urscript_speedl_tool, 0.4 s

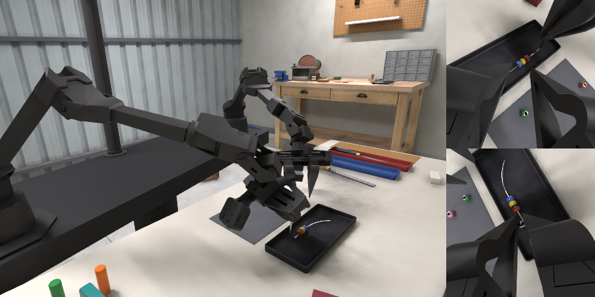R 131 325 504, 47 85 25, 48 0 -88, 7. L 175 312 587, -7 67 -74, -99 1 11, 26. Camera 389, -1 31 95, 100 4 0

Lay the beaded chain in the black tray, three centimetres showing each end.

speedl(in_tool([-0.096, 0.020, 0.043, -0.04, -0.08, 0.07]), a=5) # right
rq_move(255) # right
speedl(in_tool([0.063, 0.017, -0.191, -0.34, -0.32, 0.36]), a=5) # left
rq_move(156) # left
